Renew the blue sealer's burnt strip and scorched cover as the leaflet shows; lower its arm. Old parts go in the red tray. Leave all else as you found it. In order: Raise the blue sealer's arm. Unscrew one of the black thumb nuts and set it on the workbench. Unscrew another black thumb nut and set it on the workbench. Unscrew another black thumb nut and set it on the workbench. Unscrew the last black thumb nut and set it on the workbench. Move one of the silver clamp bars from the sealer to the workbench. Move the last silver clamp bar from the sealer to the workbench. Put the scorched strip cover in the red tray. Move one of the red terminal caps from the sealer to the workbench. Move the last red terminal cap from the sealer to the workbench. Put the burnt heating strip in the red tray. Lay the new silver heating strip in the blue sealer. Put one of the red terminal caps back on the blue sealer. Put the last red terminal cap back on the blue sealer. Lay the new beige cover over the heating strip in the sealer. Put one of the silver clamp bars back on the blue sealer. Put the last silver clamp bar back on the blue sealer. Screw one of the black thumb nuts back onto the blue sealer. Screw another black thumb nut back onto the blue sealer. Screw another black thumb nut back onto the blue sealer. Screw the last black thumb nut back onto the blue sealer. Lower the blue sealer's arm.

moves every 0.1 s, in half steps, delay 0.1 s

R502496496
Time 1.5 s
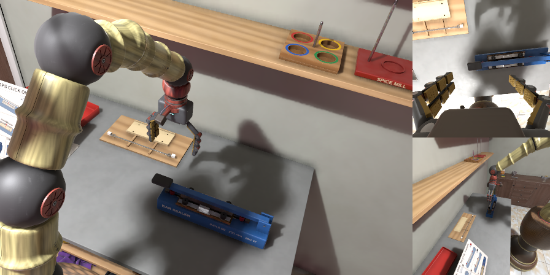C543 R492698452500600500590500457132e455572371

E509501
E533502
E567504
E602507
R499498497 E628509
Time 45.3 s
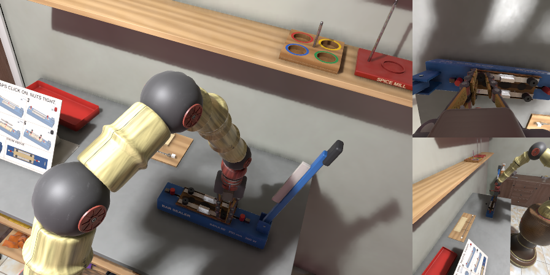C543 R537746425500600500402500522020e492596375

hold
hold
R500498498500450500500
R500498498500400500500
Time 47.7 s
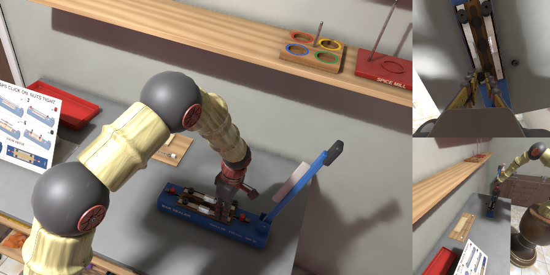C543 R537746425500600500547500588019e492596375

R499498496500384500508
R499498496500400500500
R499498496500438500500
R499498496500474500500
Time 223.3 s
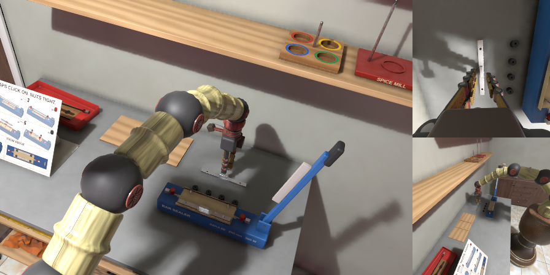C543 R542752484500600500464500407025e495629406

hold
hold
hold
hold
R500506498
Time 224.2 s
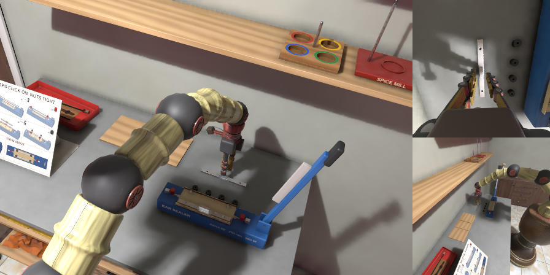C543 R542758484500600500464500407025e495633407

R500526498
R499512496
hold
hold
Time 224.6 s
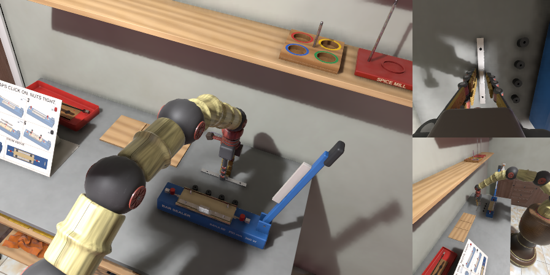C543 R542763484500600500464500407025e496636408

hold
hold
hold
hold
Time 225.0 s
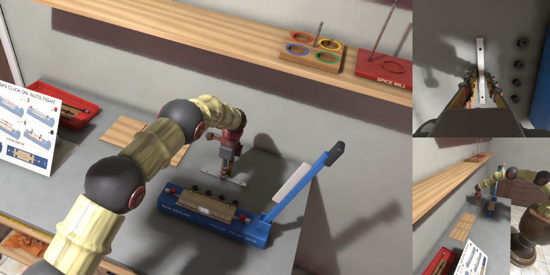C543 R542763484500600500464500407021e496636408

hold
hold
R500482498
R500466498
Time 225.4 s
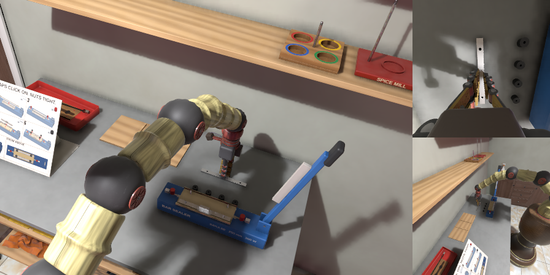C543 R542763484500600500464500407009e496636408

R500440498
R497420495
R495402489
R490398474
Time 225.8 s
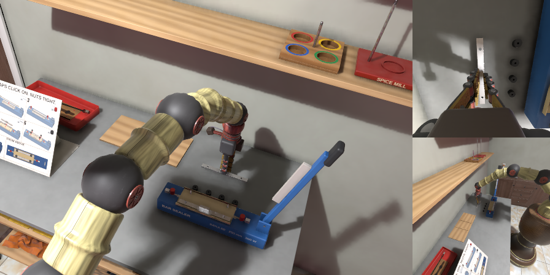C543 R542753484501600500464501407009e495629406

R480418445
R468446417
R460474394
R456486387
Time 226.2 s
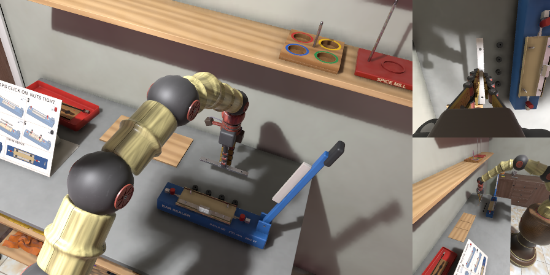C543 R538738474501600501464501407009e490612397

R456496385
R457498389
R465502408
R473508432
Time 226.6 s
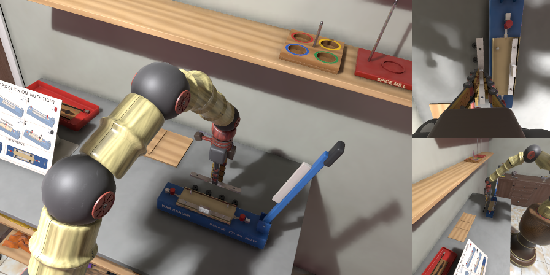C543 R529737452501600501464501407009e485598385

R487516462
R494520485
R499514496
hold
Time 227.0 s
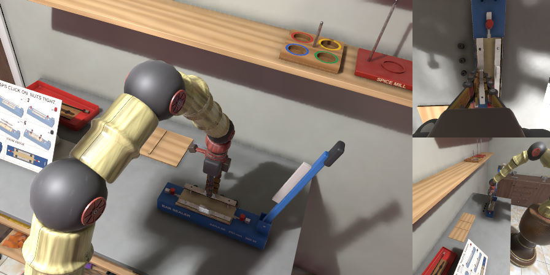C543 R526740443500600500464500407009e484596382

hold
hold
hold
hold
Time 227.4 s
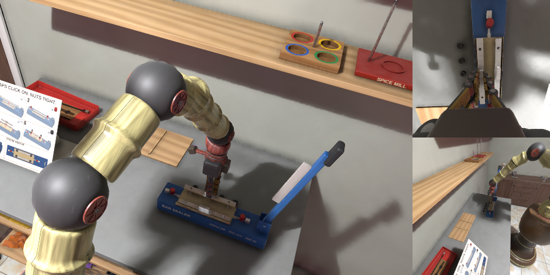C543 R526741443500600500464500407009e484596382

hold
hold
hold
R500498498
R500502498
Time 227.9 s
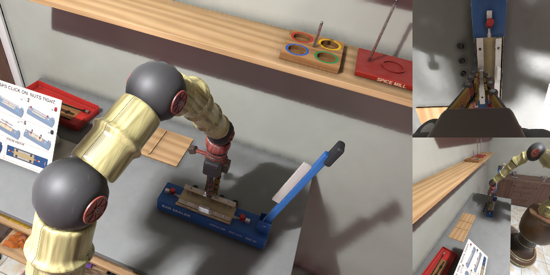C543 R526741443500600500464500407009e484597382

R500508498
R500512498
R499514496
R500516498
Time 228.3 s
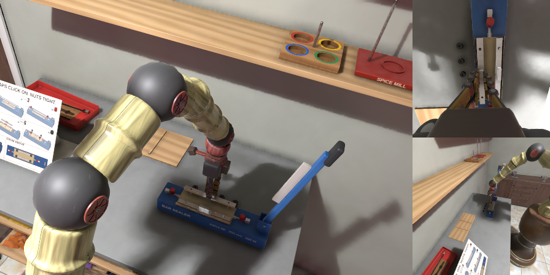C543 R526743443500600500464500407009e485598383

R500514498
R500510498
R500504498
hold
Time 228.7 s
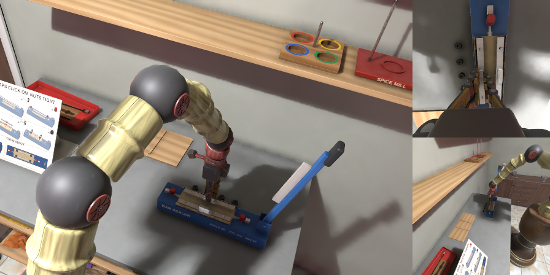C543 R526746443500600500464500407009e486600384

hold
R500498498500500500513
hold
hold
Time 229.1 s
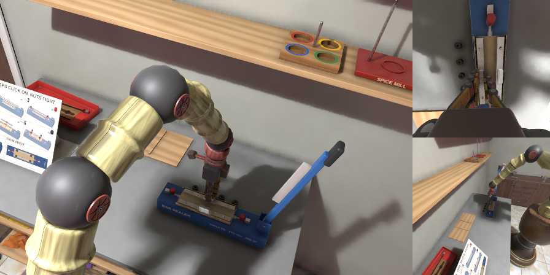C543 R526746443500600500464500407009e486600384

hold
hold
hold
hold
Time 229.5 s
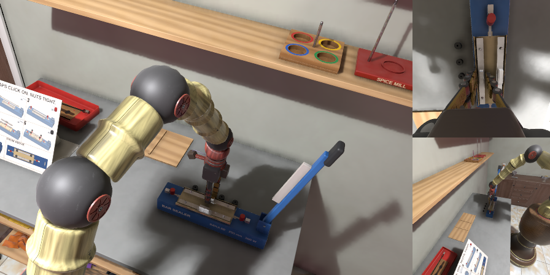C543 R526747443500600500464500407022e486600384

hold
R500482498
R500470500500500500511
R499462504500490500500
R498468509500474500500
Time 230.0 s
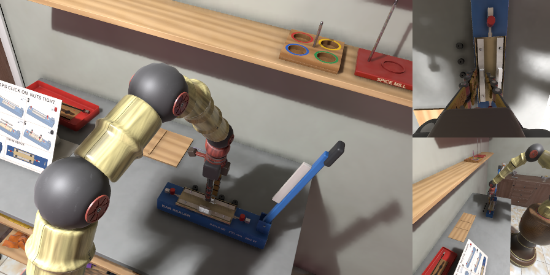C543 R526742444500600500466500406022e485597383

R500480525500442500500
R504490540500414500500
R502498549500396502500
R502498551500392502500
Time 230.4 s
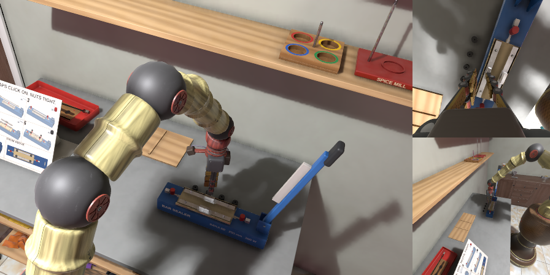C543 R526740449500600500508500400027e484598384

R502506549500390500500
R504516549502394500500
R502540541502412500500
R501560529500436500500
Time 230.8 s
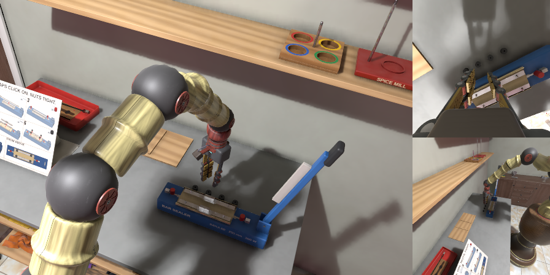C543 R527744461500600500577500436033e486606392

R499562513500464500500
R500542502
R501518498
hold
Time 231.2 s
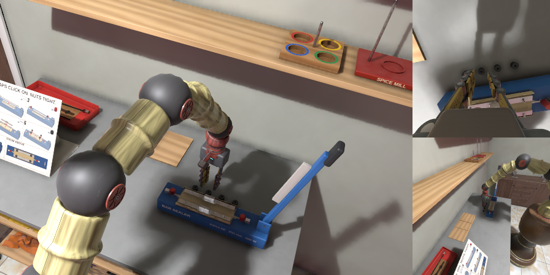C543 R527754463500600499586500450033e488612396

hold
hold
hold
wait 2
R499506496
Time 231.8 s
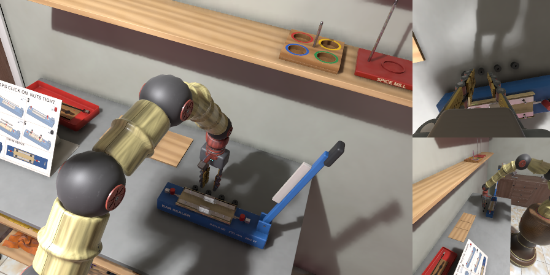C543 R527754463500600500586500449033e488613396

R499520496
R500536498
R502540500502500500476
R502536500
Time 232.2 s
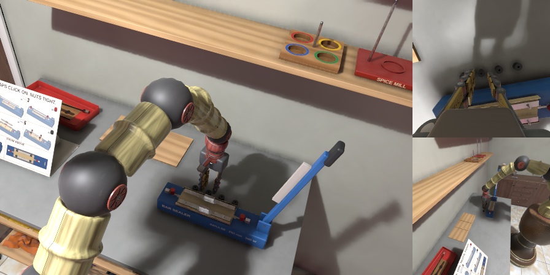C543 R527759463500600500586500449033e488616398

R499526496
R500510498
hold
hold
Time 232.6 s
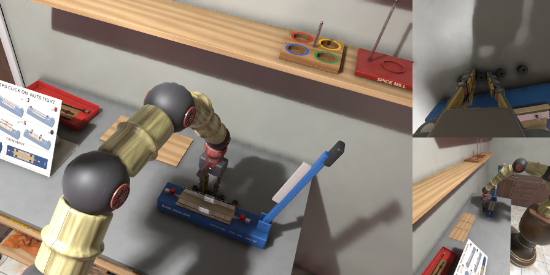C543 R527764463500600500586500449027e489619399

R500498498
hold
hold
hold
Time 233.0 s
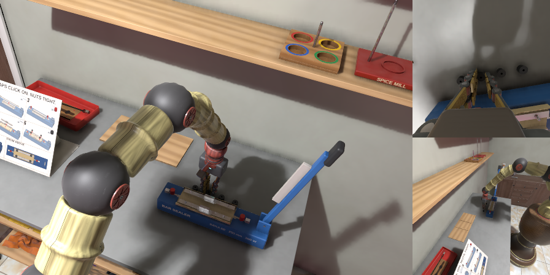C543 R527764463500600500586500449019e489619399

R500482498
R500462498
R500430498
R499408496500496500500
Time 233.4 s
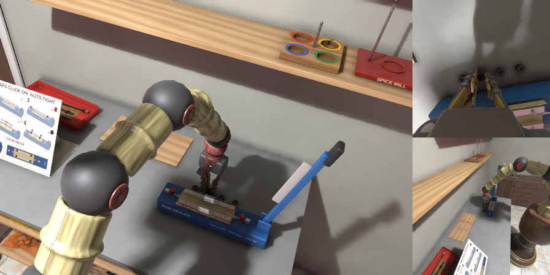C543 R527758463500600501586500449019e488615397

R493396489498474500500
R485400481498446500500
R476428471498416500500
R471460464498394500500
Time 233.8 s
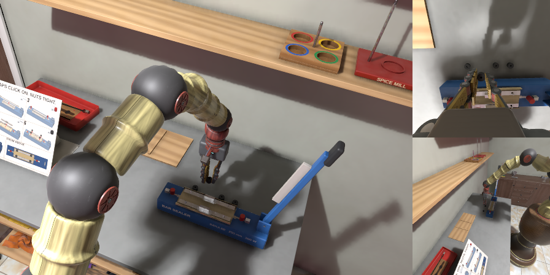C543 R525741461500600501596500471019e485605392

R465486459498382500500
R465494459500380500500
R465496459500380500500
R465498457498380500500
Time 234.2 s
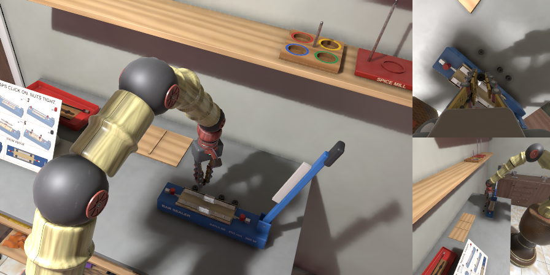C543 R518738453500600500587499549019e481598386

R465496459498380500500
R465496459498380500500
R467498459500380502500
R468498460500382502500
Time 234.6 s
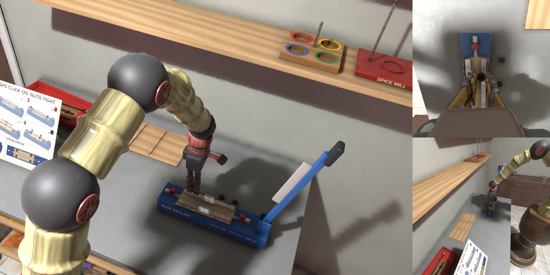C543 R510738444500600500512500599019e476592381

R470500462500388502500
R473504465500402500500
R482514478500436500500
R491520490500472500500
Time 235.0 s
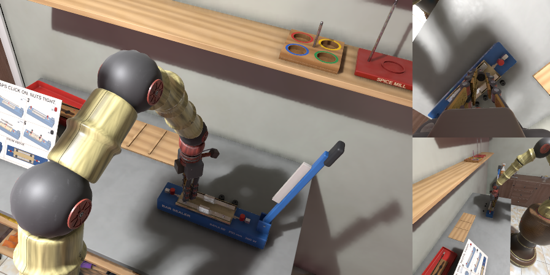C543 R505740438500600501449500586019e474590378

R497516497
R501506498500498500500
hold
hold
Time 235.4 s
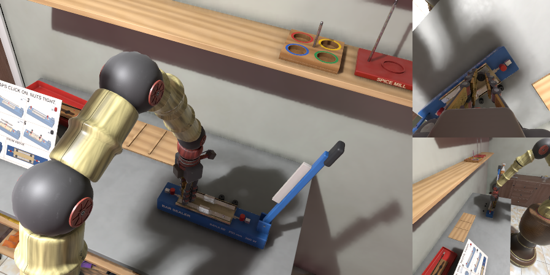C543 R505742438500600500446500584019e474592379

hold
R500496498
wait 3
R500500498
R499502496
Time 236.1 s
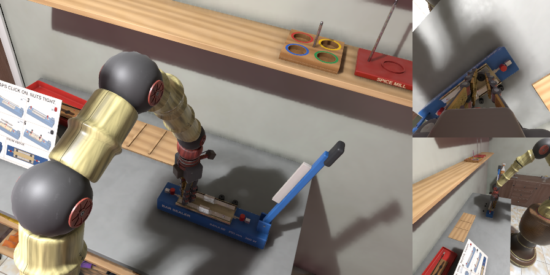C543 R505742438500600500446500584019e474592379

R499506496
R501508498
R501510498
R501508498
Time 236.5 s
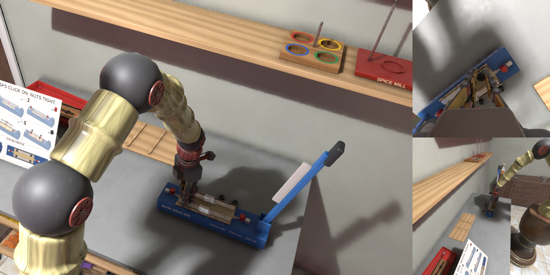C543 R504744438500600500446500584019e474592380

R500504498
hold
hold
R501498498502550500500
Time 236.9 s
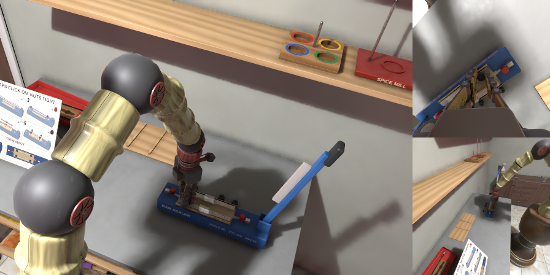C543 R504745438500600500446500584019e475593381

R501498498502598500500
R501498498500626500500
R501498498500628500500
R501498498500630500500
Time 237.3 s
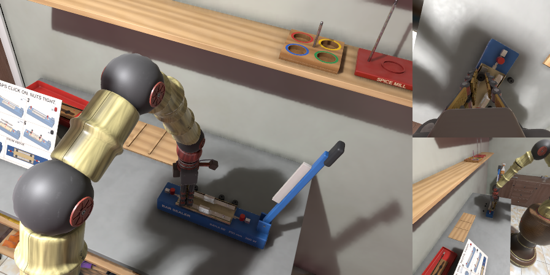C543 R504745438500600500496500600019e475593381

R501498498500630500500
R500498498500628500500
R500498498500628500500
R500498498500628500500
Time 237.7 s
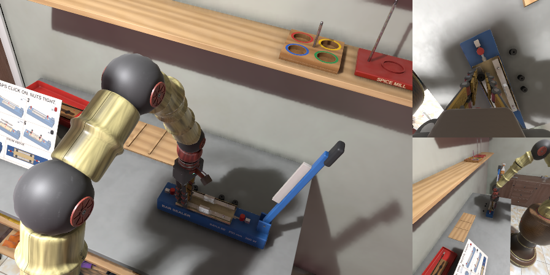C543 R505745438500600500582500557019e475593381

R500498498500630500500
R500498498500630500500
R500498498500630500500
R500498498500628500500
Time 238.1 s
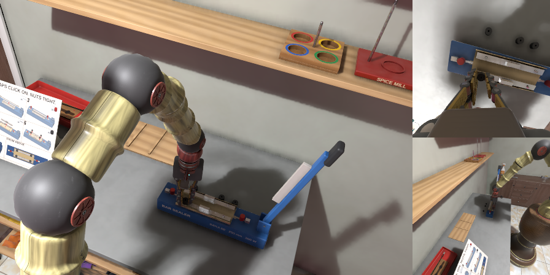C543 R505745438500600500596500471019e475593381

R500498498500628500500
R500498498500628500500
R500498498502630500500
R500498498500630500500
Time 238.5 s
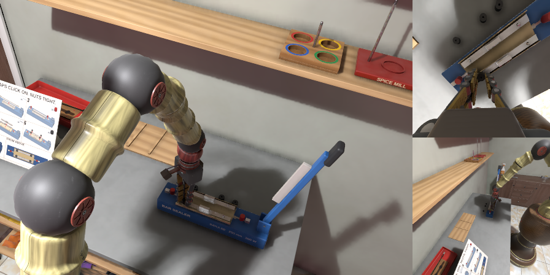C543 R505745438500600500538500408019e475593381

R500498498500630500500
R500498500500628500500
R500498500500628500500
R500498500500628500500
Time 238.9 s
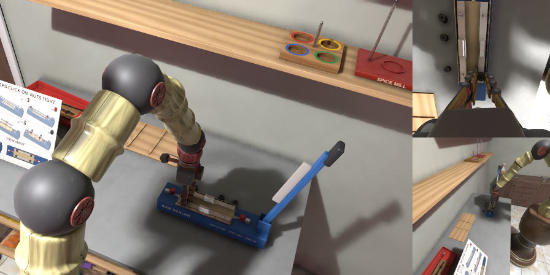C543 R505745438500600500462500408019e475593381

R500498500500628500510
R500498500500618500508
R500498500500600500500
R502498500500562500500
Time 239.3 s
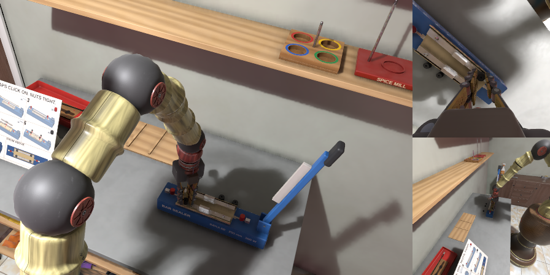C543 R504745438500600500403500478020e475593381

R501498498
hold
hold
hold
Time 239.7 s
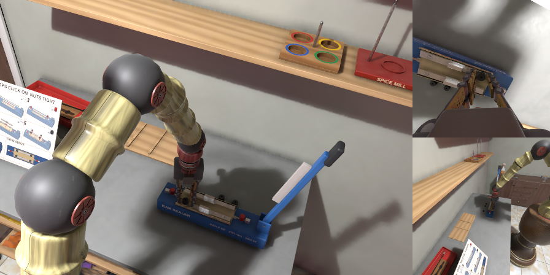C543 R505746438500600500400500496027e475593381

hold
R500496498500450500500
R500496498500402500500
R500496498500374500500
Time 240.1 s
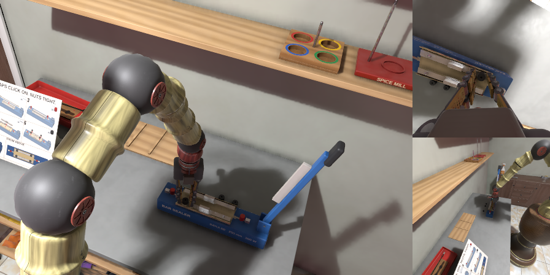C543 R505745438500600500403500475027e475593381

R501498498500372500500
R501498498500370500500
R501498498500370500500
R500496498500372500500
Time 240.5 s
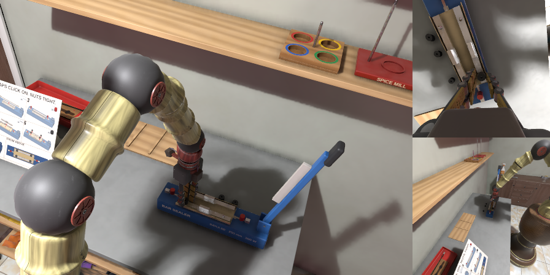C543 R505746438500600500448500415027e475593381

R500496498500372502500
R501496498500372502500
R501498496500370500500
R501498496500370500500
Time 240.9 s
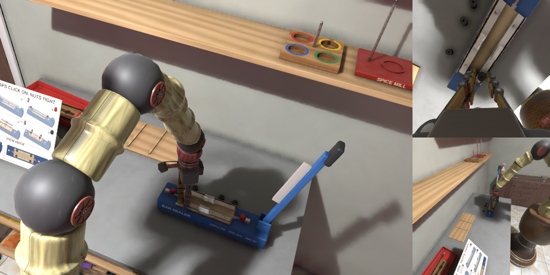C543 R505745438500600500534500406027e475593381

R500496498500370500500
R502496500500372500500
R500496498500372500500
R499498496500372500500
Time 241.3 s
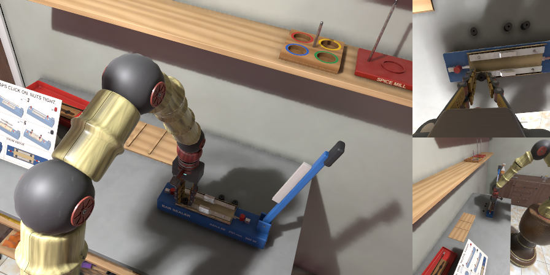C543 R505745438500600500595500467027e475593381

R500496498500372500500
R501498498500372500500
R501496498500370500500
R501498498500370500500
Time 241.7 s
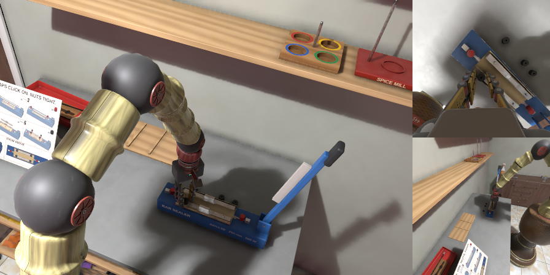C543 R505745438500600500585500553027e475593381

R500496498500372500500
R500498498500372500500
R500496498500374500482
R501496498500382502500
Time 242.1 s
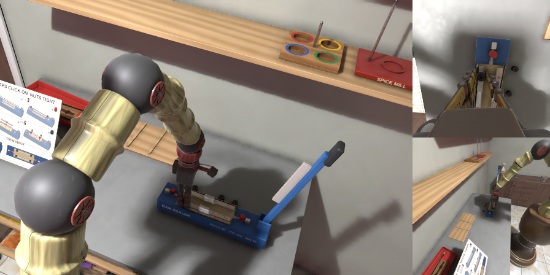C543 R504745438501600500512500599027e475593381

R501496498500400502500
R501498496500438500500
hold
hold
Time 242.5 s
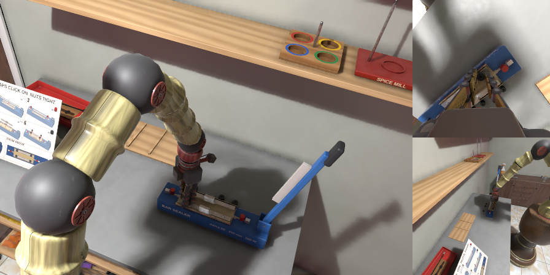C543 R505745438500600500446500584020e475593381

hold
hold
hold
R499498496500550500500
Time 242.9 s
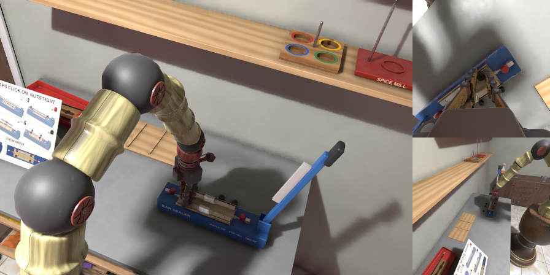C543 R505745438500600500446500584019e475593381

R499498496500598500500
R499498496500626500500
R499498496500630500500
R499498496500632500500
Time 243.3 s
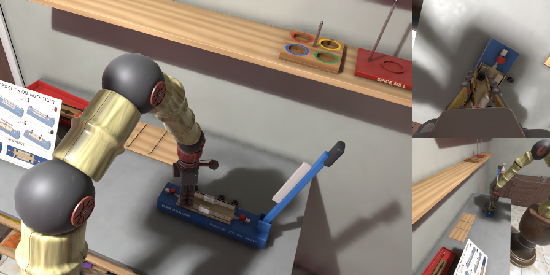C543 R505745438500600500507500600019e475593381

R500498498500630500500
R500498498500630500500
R500498498500630500500
R498498499502630500500
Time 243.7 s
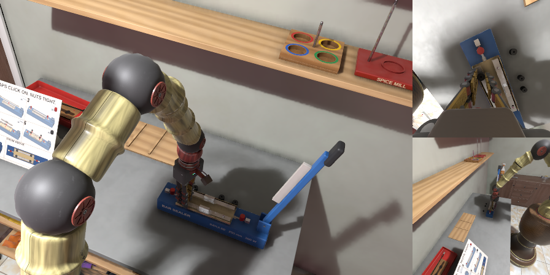C543 R505745438500600500582500557019e475593381

R498498499502628500500
R500498500502628500500
R500498500500630500500
R500498500500630500500
